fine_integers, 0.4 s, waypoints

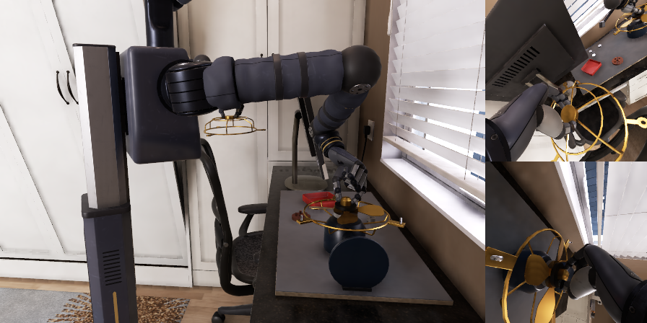R 468 -288 156, -52 -37 -77, 57 -82 0, 9, tips 13 30 124, 16 64 124, 6 44 64, -10 41 57, -21 40 52. L 405 322 325, 0 0 -100, -87 49 1, 33, tips 15 -23 125, 23 -71 126, 7 -72 125, -10 -43 56, -22 -42 51. Base. Camera -117 -932 454, 41 88 -23, 91 -42 -2
46765,-28754,15556,26443,8338,-9557,908,1314,2981,12379,1588,6397,12396,638,4383,6449,-957,4141,5725,-2132,4040,5204,40453,32167,32541,15816,-27125,-83,3321,1508,-2316,12451,2272,-7114,12555,658,-7159,12528,-993,-4319,5588,-2178,-4173,5110,0,0,0

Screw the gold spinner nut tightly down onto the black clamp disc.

46800,-28839,15618,27479,6269,-10018,0,2033,6275,10957,2070,3503,11189,637,4483,6298,-1011,4197,5668,-2107,4077,5162,40428,32170,32578,15819,-27126,-82,1813,1806,-4115,12051,2374,-6172,12346,458,-6359,12327,-1004,-4344,5567,-2140,-4173,5112,-2,0,-2
